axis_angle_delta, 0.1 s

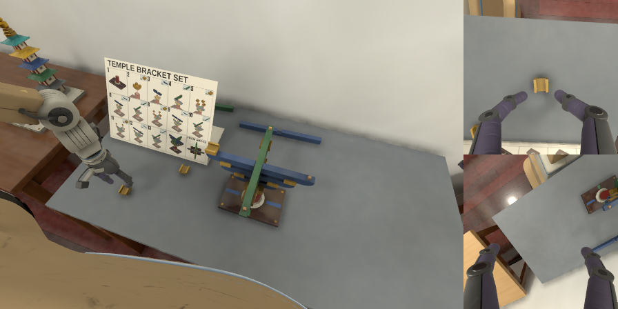R 353 -292 422, 0 0 -100, 49 87 -1, 126, tips 0 -74 146, 0 74 147. L 254 494 67, 0 0 -100, -16 99 0, 42, tips 0 30 146, 0 -29 147. Base. Head 23 54. Camera 83 30 700, 53 22 -82, 39 -92 0

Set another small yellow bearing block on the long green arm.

right rotation: 0.99 0.12 -0.06 0.1
left position: 0.0 0.0 -1.8; rotation: -0.30 -0.95 0.02 0.1; gripper: 4.2; thumb: 0.0 0.0 0.0; index: 0.0 0.0 0.0
base: 0.0 0.0 0.0
